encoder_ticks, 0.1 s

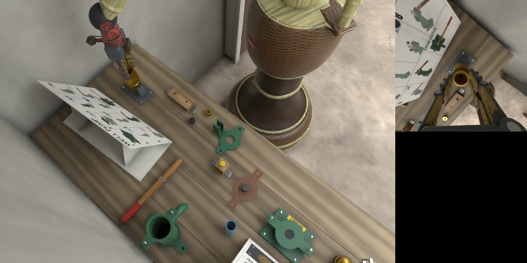R joints 5 49 -1 89 0 43 -157, 709 -53 959, -1 0 -100, -46 -89 0, 41. Torso joints 321. Camera 709 712 1975, -12 -38 -92, -91 42 -6
2100,2609,2037,3059,2049,2535,259,41,321

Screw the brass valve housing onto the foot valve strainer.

2100,2612,2039,3059,2049,2531,259,32,321
